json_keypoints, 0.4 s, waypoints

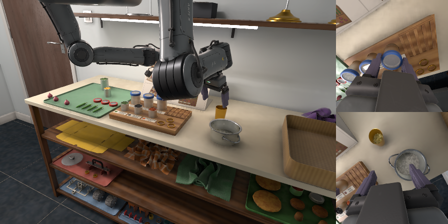R 315 -337 958, 32 -13 -94, -39 -92 0, 94. L 381 -50 898, 0 0 -100, -59 -81 0, 58. Base. Camera -516 -498 1289, 82 38 -43, 43 -90 3
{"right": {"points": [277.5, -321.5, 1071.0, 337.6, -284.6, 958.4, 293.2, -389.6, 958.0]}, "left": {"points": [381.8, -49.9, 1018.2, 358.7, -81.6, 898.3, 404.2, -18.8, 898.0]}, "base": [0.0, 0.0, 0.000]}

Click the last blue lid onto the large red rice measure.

{"right": {"points": [277.3, -321.7, 1070.9, 337.4, -284.9, 958.3, 293.0, -389.9, 957.9]}, "left": {"points": [381.5, -50.2, 999.3, 361.3, -77.9, 879.4, 401.1, -23.2, 879.2]}, "base": [0.2, 0.2, 0.000]}
